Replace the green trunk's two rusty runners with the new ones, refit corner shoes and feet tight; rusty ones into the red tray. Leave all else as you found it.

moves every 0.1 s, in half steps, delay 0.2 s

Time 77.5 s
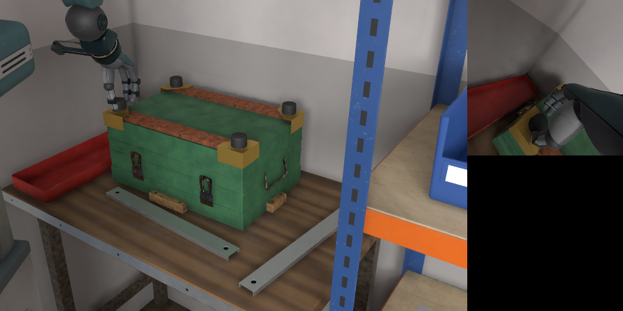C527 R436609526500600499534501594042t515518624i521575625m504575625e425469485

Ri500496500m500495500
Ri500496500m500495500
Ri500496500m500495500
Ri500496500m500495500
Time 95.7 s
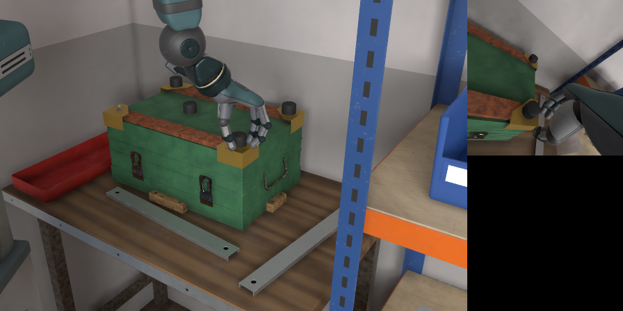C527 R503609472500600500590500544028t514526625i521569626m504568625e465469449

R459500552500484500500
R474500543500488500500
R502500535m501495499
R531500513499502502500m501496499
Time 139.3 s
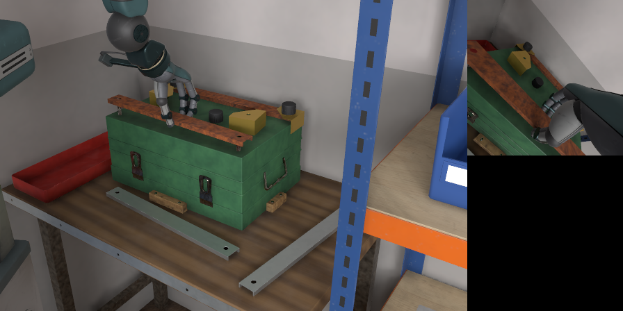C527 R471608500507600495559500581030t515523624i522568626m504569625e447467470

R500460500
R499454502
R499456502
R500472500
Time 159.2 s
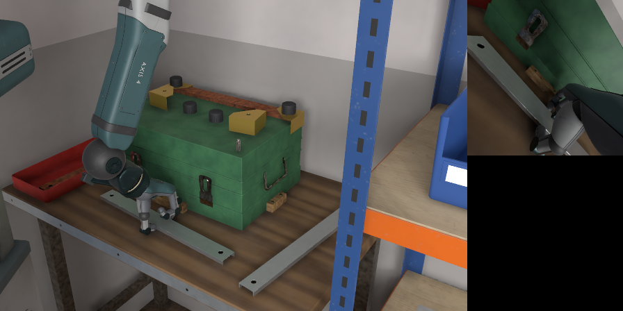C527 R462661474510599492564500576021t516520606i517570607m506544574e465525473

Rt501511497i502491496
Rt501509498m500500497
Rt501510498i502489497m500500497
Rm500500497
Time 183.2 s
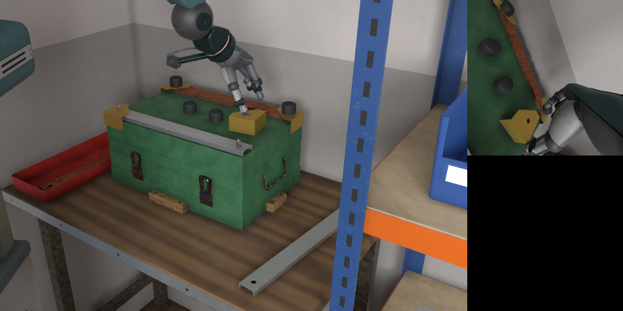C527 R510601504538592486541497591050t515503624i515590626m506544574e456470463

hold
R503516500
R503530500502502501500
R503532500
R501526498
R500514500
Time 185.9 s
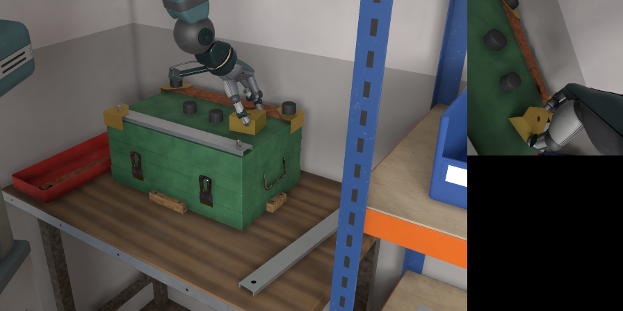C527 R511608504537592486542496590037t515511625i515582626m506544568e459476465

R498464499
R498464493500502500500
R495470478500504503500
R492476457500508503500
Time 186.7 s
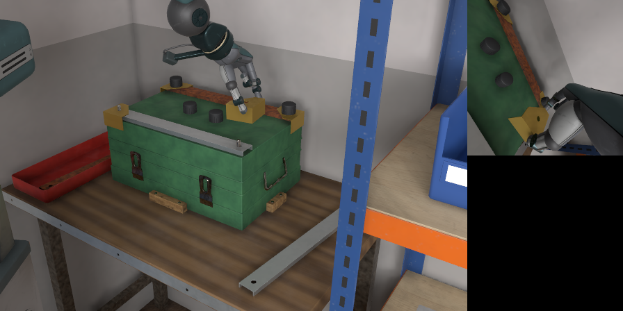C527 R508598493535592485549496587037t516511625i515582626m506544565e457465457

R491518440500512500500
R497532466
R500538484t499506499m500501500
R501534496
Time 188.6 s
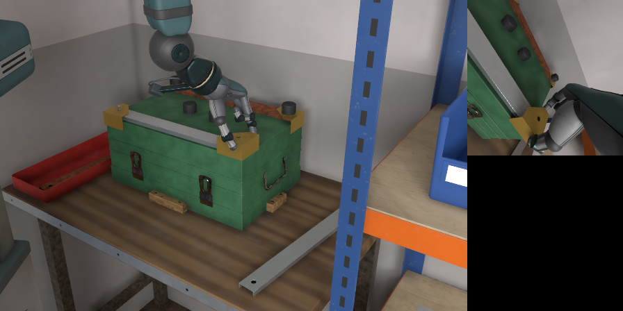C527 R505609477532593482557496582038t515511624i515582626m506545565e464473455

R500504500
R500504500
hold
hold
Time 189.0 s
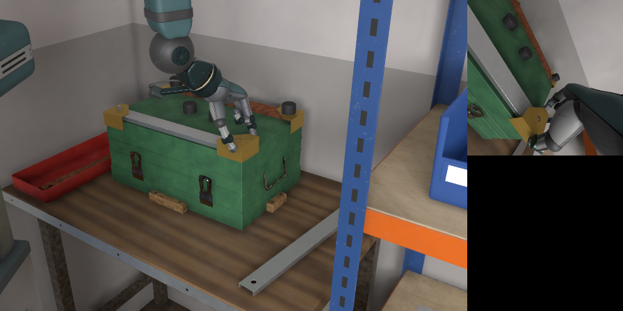C527 R505610477532593482557496582038t515511624i515582626m506545565e464474455

hold
R498494499
R500488497
R500484497
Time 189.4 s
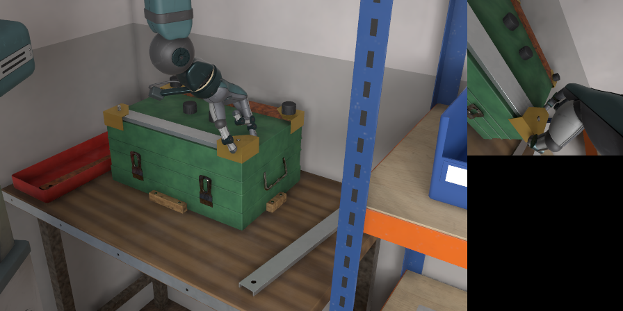C527 R504610477532593482557496582038t515511624i515582626m506545565e464473455

R500486497t501505500i500494499
R501492498
hold
hold
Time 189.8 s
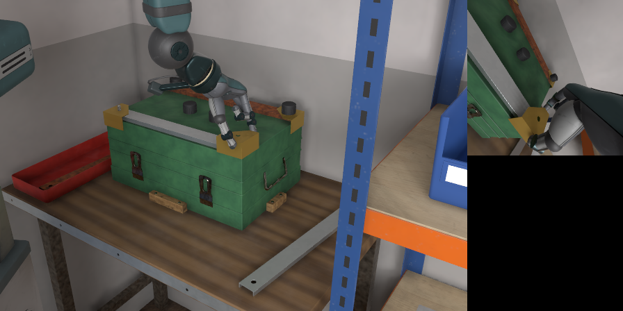C527 R504608476532593481558496582038t515510624i515582625m506545565e463471454

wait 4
R499502502
R499506502
R499508502
R499506502
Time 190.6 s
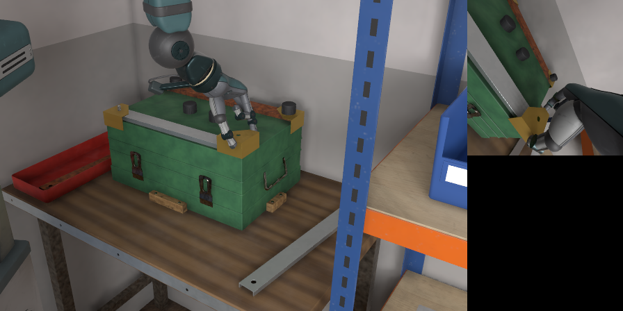C527 R505608476532593482557496582038t515510624i515582625m506545565e463472454

R499504502
R499504502
R500504500
R500506500
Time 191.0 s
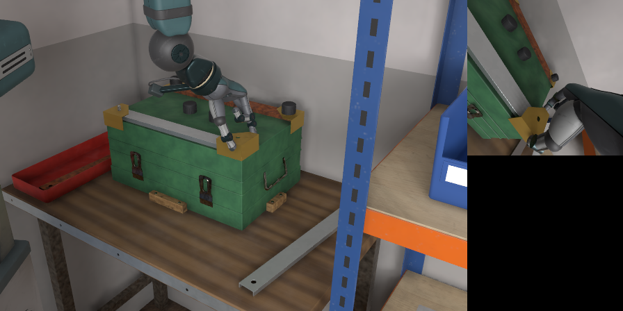C527 R504609477532593482557496582038t515510624i515582625m506545565e464473455

hold
R500504500
hold
hold
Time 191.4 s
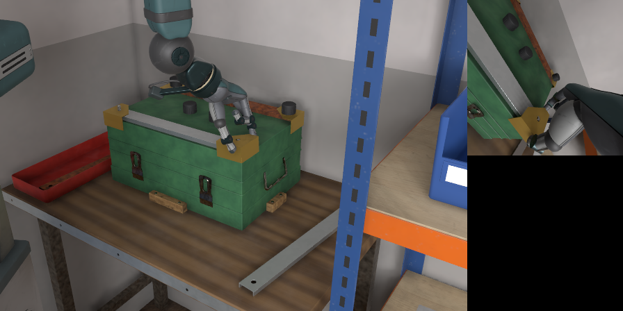C527 R504610477532593482557496582038t515510624i515582625m506545565e464474455

hold
R500504500
R500510500
R500512500
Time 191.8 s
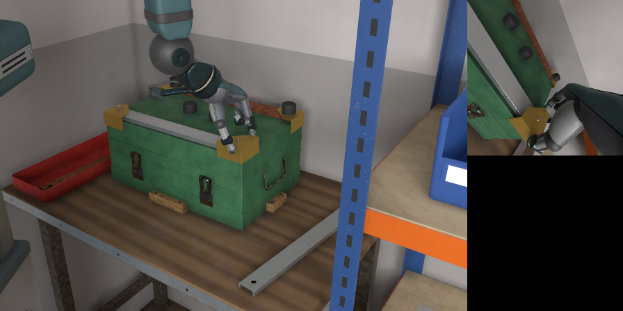C527 R504611477532593482557496582038t515510624i515582625m506545565e465474455

R500512500t500505500i501496500
R500508500t500502500i500499500
Rt500499500i500501500
Rt500497500i499503500
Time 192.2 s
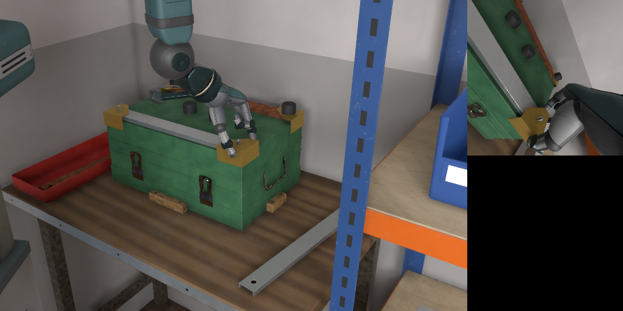C527 R505613477532593482557496582038t515510624i515582625m506545565e466476456

Rt500495500i500505500
Rt500492500i500508500m500499504
Rt500495500m500500506
Ri500503500m500500506
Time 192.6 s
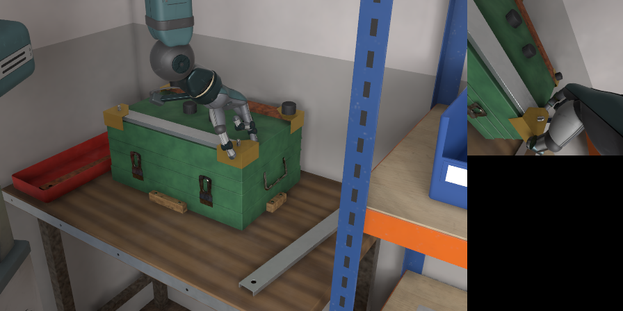C527 R505613477532593482557496582044t515506624i515586625m506545566e466476456

Rm500500505
hold
hold
R500482500
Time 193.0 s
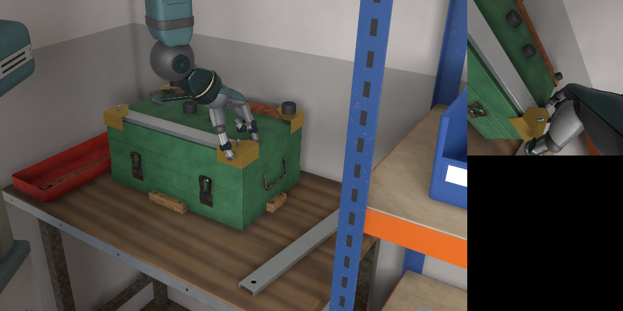C527 R505613477532593482557496582050t515502624i515591625m506544573e466476456

R500466500
R500456500
R498460499
R500476500
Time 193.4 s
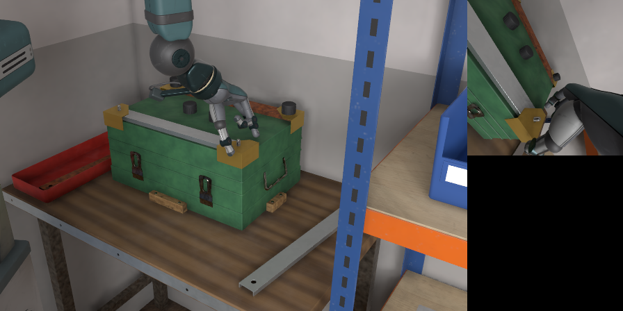C527 R505609477532593482557496582050t515502624i515591625m506544574e463471454

R500492500
hold
hold
Ri501501500m500500501
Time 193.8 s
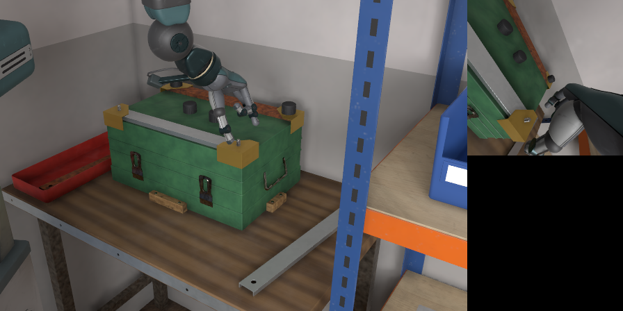C527 R504605477532593482557496582050t515502624i515591625m506544574e462468454

Rt500497501i502504501m499501512
Rt500491500i504510500m498513534
Rt500488499i505512499m498543547
Rt500489498i504510498m499557537
Rm500543516
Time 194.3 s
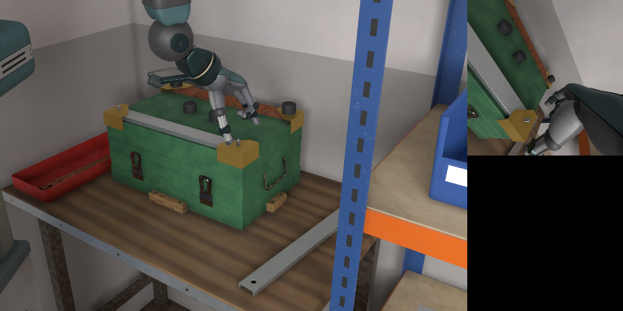C527 R504605477532593482557496582070t515494624i519601625m504557609e462468454

Rm500525502
Ri501500500m500511499
hold
hold
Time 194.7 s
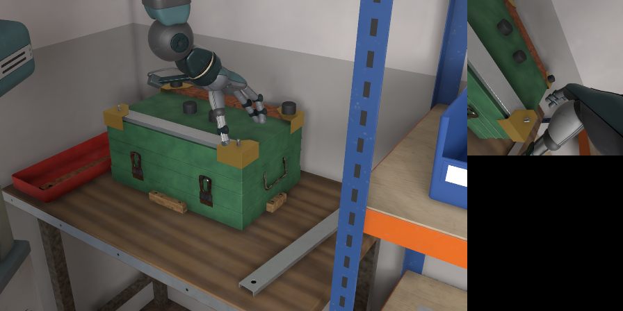C527 R504605477532593482557496582096t515488623i521606624m504604626e462468454

R498482506500500503500
R494466516502500504500t500511501i500492501m500494500
R484472544508504509500t500517501i500484501m500488500
R475488573514508517500t500516501i500485501m500488500
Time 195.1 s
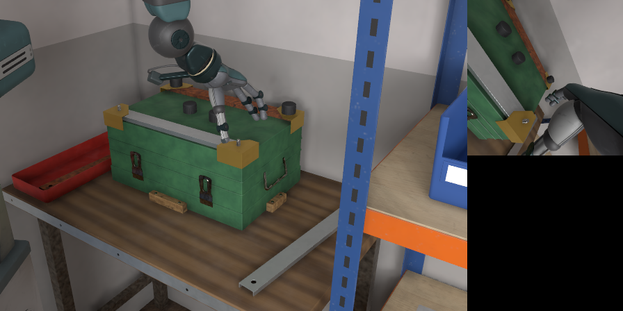C527 R504601478531593482557497582096t515490623i521603625m504605625e459465453

R471498593516510521500t500513500i500487500m500488500
R467500598518510523500t500514500i500487500m500488500
R466498599516512524500i500488500m500488500
R466498599515512523500t500505500i500495500m500488500
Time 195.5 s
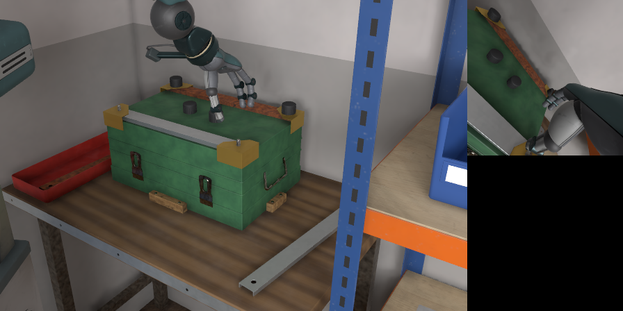C527 R498600495517598491563496578061t515510624i521584625m504589625e454464460

R469506589512512520500t500503500i500497500m500495500
R474514572510510516500m500495500
R482524543505506509500i500497500m500500499
R491530516i500499500m500498500
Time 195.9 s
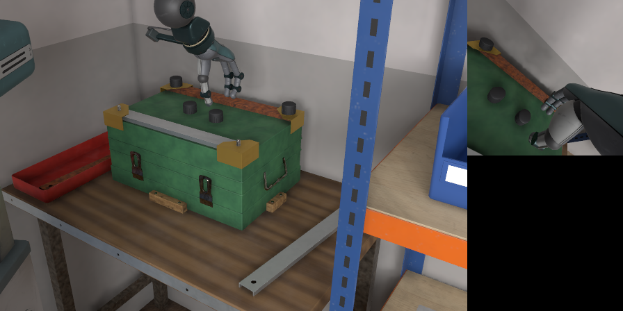C527 R491601513501600499569500572047t515516624i521577625m504579625e450467467

R497522503t500503500i500497500
Rt500499500i500501500m500501501
Rt500500501i500501500m500499500
Rt500499500
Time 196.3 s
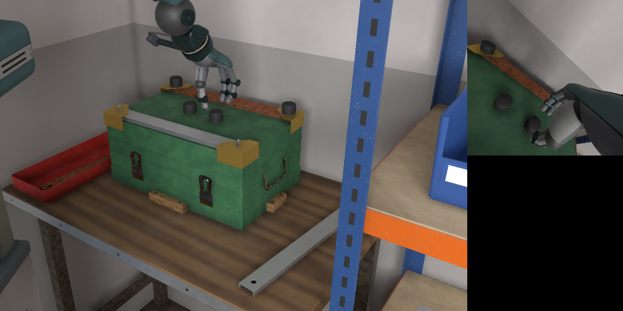C527 R490605515500600500570500571043t515518624i521575625m504577625e451470470

R500500500
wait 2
R500516500
R502532501
R502536501
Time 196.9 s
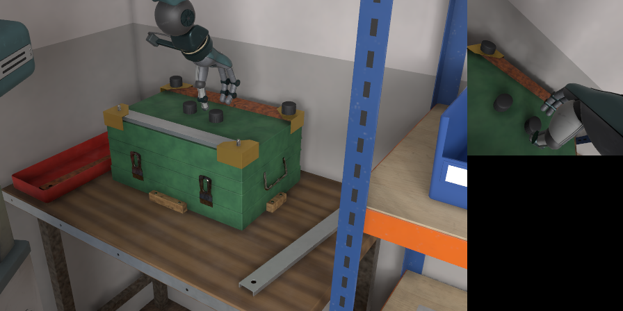C527 R490606516500600500570500571044t515517624i521576625m504576625e451471470

R502530501
R500516500
hold
hold
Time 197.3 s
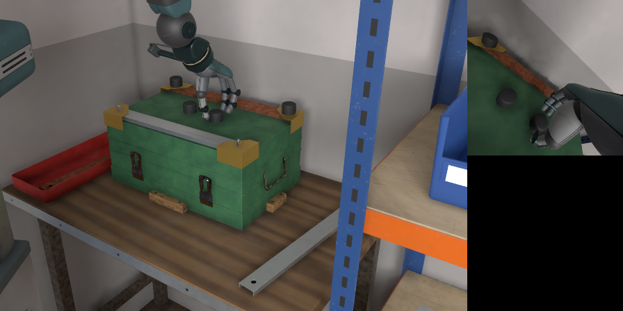C527 R491612516500600500570501571045t515517624i521576625m504576625e453476472

Rt500505500i500495500m500495500
hold
Rt500505500i500495500m500495500
Rt500504500i500495500m500495500
Rt500504500i500495500m500495500
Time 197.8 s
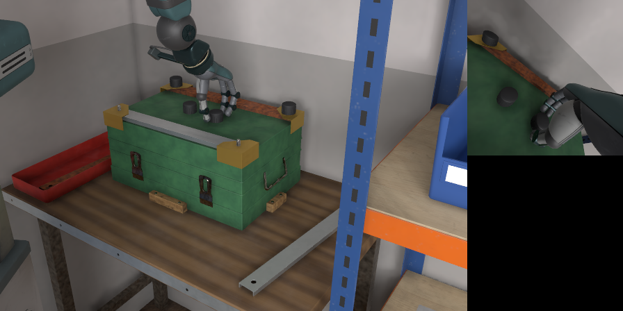C527 R491612516500600500570500571036t515521624i521572625m504572625e453476472

Rt500504500i500495500m500495500
Rt500504500i500495500m500495500
Rt500499500i500499500m500495500
Rt500502500i500498500m499500500
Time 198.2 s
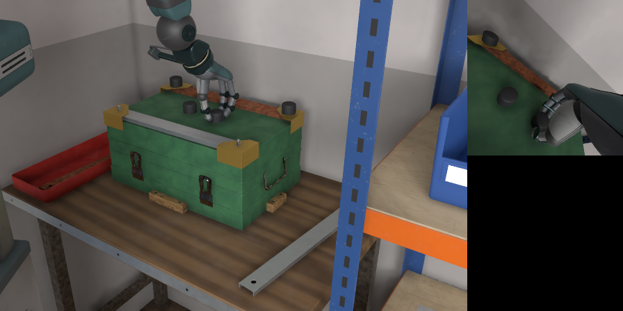C527 R491612516500600500570500571027t515524625i521567626m504566625e453476472

Rt500507499i500497499
Rt501511498i500495498m500500499
Rt501509498m501498499
Rt501508498i499493499m501496499
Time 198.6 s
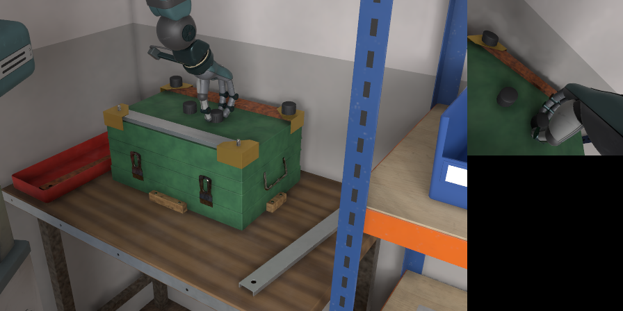C527 R491612516500600500570500571026t515525625i521566626m503566625e453476472

Ri499493499
Rt501508498
Rt501509498
hold
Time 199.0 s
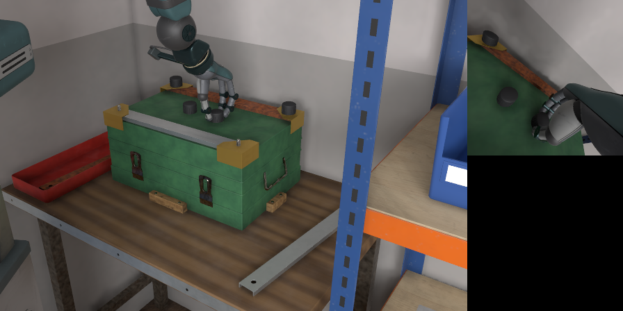C527 R491612516500600500570500571025t515526624i521565626m504565625e453476472

R500492500t501510498
R500476500
R500464497i500493498
R501458496500502500500
R507464480500504500500
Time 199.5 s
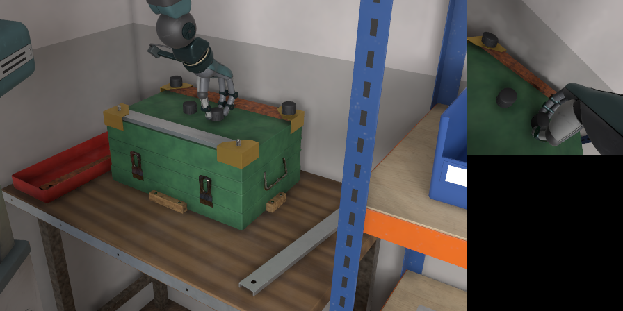C527 R491609516500600500570500571024t515526624i521565626m504565625e452473471

R513474456500510500500
R520488430500514500500
R528496414500518500500
R530502405500520500500
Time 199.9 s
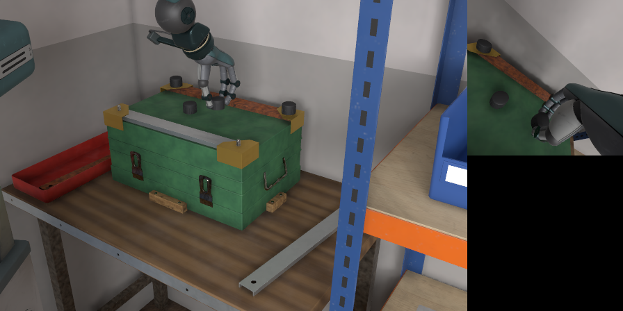C527 R492603509500600500573500568024t515526624i522565626m504565625e452467465

R531502401500522500500
R531504401500522500500
R531504404500522500500
R527504415499520502500
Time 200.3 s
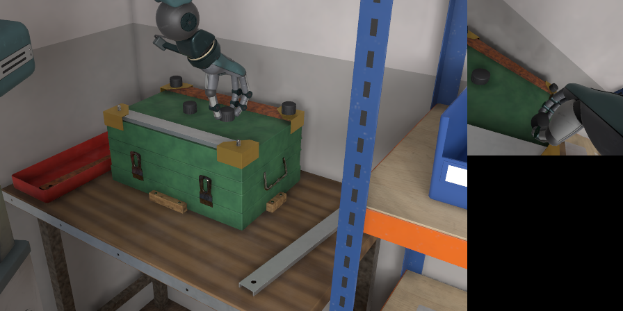C527 R498603490500600500583500556024t515526624i522565626m504565625e458466456

R522502437500514500500
R512500461500508500500
R505500481
hold
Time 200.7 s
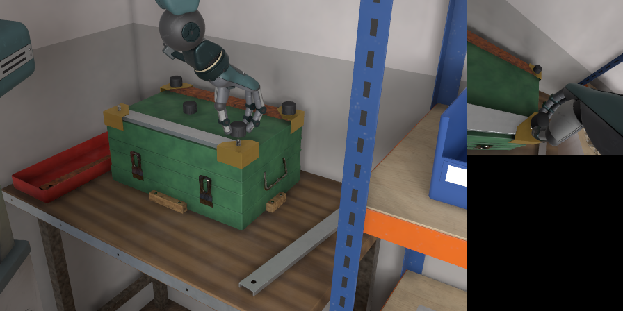C527 R503604475500600500589500545024t515526624i522565626m504565625e461465449

R501500498500500500500
hold
hold
hold
hold
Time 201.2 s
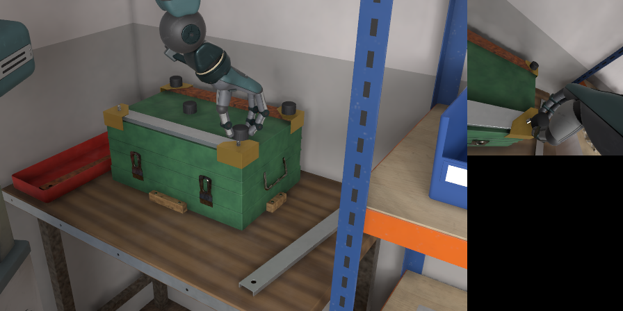C527 R503604474500600500590500544024t515526624i522565626m504565625e462465449

R498504512500496500500
R495510522500494500500
R495512519
R497510510500498500500
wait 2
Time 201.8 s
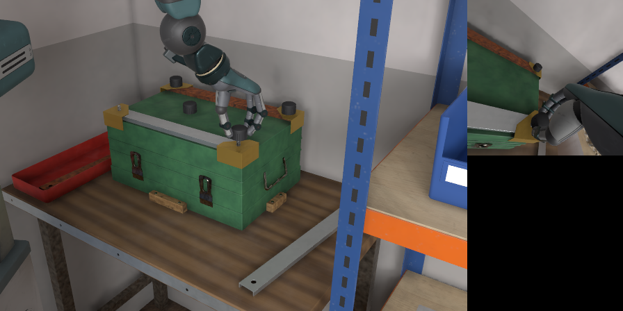C527 R503606477500600500588500547024t515526624i522565626m504565625e462467451

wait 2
R498502499
hold
R499504502
R499504502
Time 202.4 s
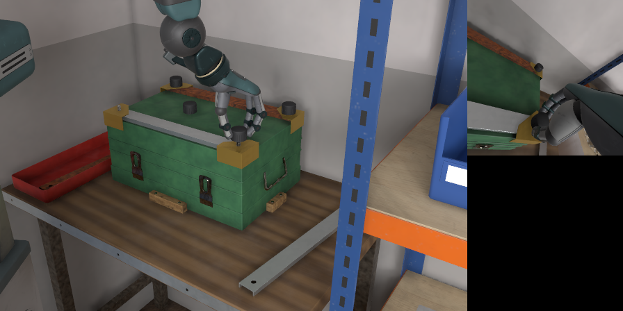C527 R503606477500600500588500547024t515526624i522565626m504565625e462468451

R500504500
hold
R500502500
hold
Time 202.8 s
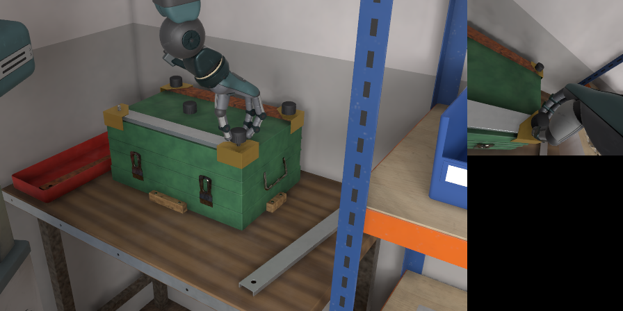C527 R502607477500600500588500547024t515526624i522565626m504565625e462468452

hold
hold
R500502500
R500506500
R500506500
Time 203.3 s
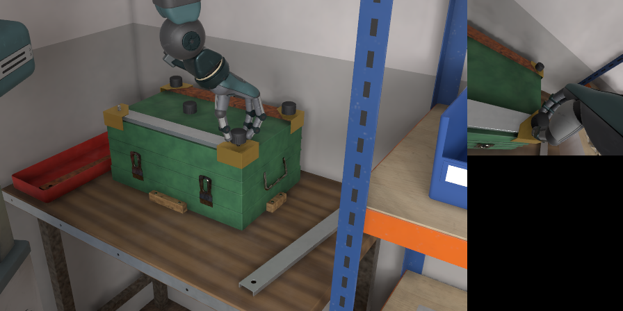C527 R502607477500600500588500547024t515526624i522565626m504565625e463469452

hold
R500500500
hold
hold
Rt501505499i499497499m500498499
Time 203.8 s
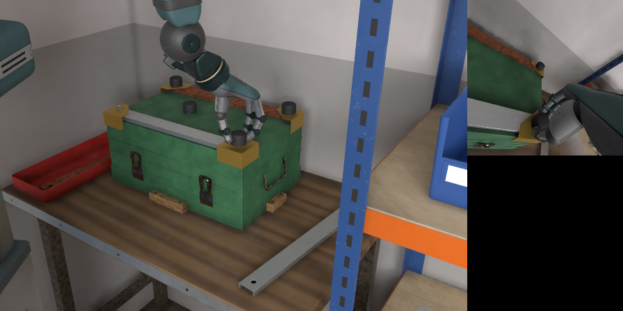C527 R503608477500600500588500547025t515525624i521565626m504565625e463469452

Rt499500500i500499500m500499500
Rt500498500i500502500m500502500
Rt500496500i500504500m500505500
Rt500493500i500509500m500510500
Ri500508500m500508500
Rt500498500i500505500
Rm500501500
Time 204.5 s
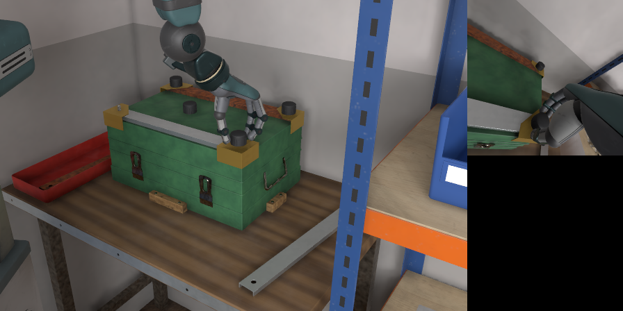C527 R503608477500600500588500547040t515519625i522573626m504574625e463469452

R504500493500502500500
R511502481500506500500
R519502469500508500500
R520502464500510500500
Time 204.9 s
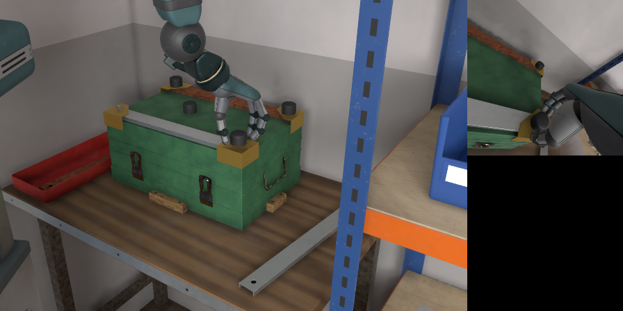C527 R503608476500600500589500546041t515519625i522575626m504575625e464469451

R518502481t500506500i500494500m500495500
R518502513500498500500
R504500532500492500500m500495500
R481500531500492500500t501508499i499495499m500497500
